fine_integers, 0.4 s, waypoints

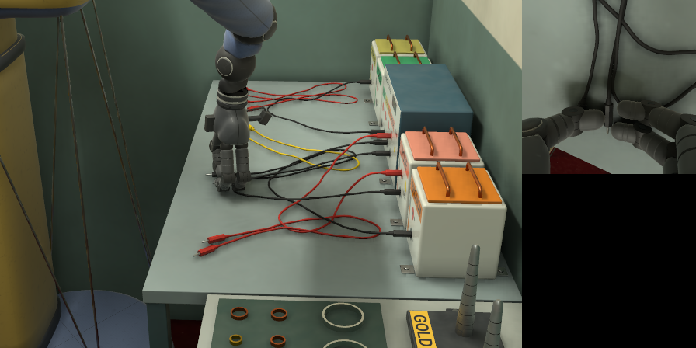R 466 -315 5, -11 7 -99, 37 -92 -11, 10, tips 0 -16 158, 15 19 157, -15 14 160. Base. Camera 604 -1704 682, -4 90 -43, 100 5 0
46575,-31488,479,-29913,-5788,1400,995,0,-1637,15801,1517,1850,15745,-1517,1367,15992,0,0,0

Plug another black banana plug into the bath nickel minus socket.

46471,-31435,255,-29983,-5699,1367,601,0,-1337,15801,1517,1869,15944,-1517,1118,15986,0,65,2
